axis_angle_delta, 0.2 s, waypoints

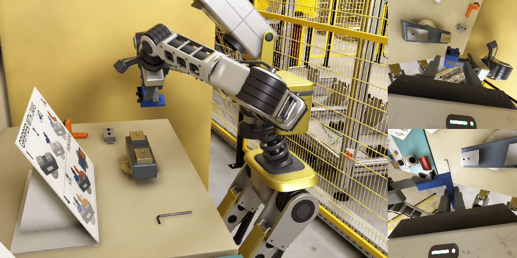R 352 -7 229, 0 71 -70, 0 -70 -71, 10. L 388 52 292, 0 -70 -71, 0 -71 70, 56. Base. Camera 607 1196 611, -28 -89 -36, -96 29 3

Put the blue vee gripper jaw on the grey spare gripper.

right position: 0.0 0.0 0.0; rotation: 0.66 -0.74 -0.11 0.1; gripper: 0.0
left position: -0.1 -1.2 -1.3; rotation: -0.98 0.16 -0.11 0.4; gripper: 5.3
